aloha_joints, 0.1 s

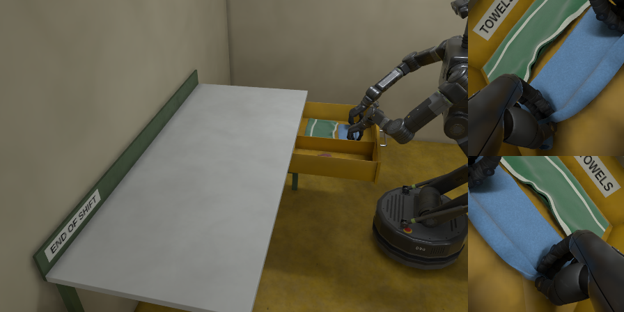R joints 47 45 -83 89 36 -38 40, 458 -197 666, -9 -4 -100, 91 40 -10, 2, tips 16 38 124, 21 56 125, 4 55 124, -13 51 122, -28 53 109. L joints 42 15 -79 82 14 -64 64, 439 -12 667, -9 2 -100, -97 21 10, 4, tips 15 -38 124, 21 -56 126, 4 -57 125, -13 -51 122, -27 -52 109. Torso joints 302. Base. Camera 347 2075 1932, 32 -77 -56, -94 -35 -5
[0.730, 0.257, -1.379, 1.434, 0.246, -1.112, 1.110, 0.04, 0.015, -0.038, 0.124, 0.021, -0.056, 0.126, 0.004, -0.057, 0.125, -0.013, -0.051, 0.122, -0.027, -0.052, 0.109, 0.824, 0.777, -1.457, 1.545, 0.622, -0.667, 0.694, 0.03, 0.016, 0.038, 0.124, 0.021, 0.056, 0.125, 0.004, 0.055, 0.124, -0.013, 0.051, 0.122, -0.028, 0.053, 0.109, 0.302, 0.000, 0.000, 0.000]

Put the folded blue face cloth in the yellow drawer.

[0.728, 0.246, -1.378, 1.411, 0.268, -1.113, 1.095, 0.00, 0.017, -0.058, 0.116, 0.020, -0.043, 0.121, 0.004, -0.051, 0.122, -0.013, -0.051, 0.121, -0.027, -0.052, 0.109, 0.829, 0.766, -1.467, 1.529, 0.647, -0.681, 0.677, 0.00, 0.017, 0.057, 0.116, 0.020, 0.046, 0.121, 0.004, 0.051, 0.123, -0.013, 0.051, 0.122, -0.028, 0.053, 0.109, 0.302, 0.000, 0.000, 0.000]
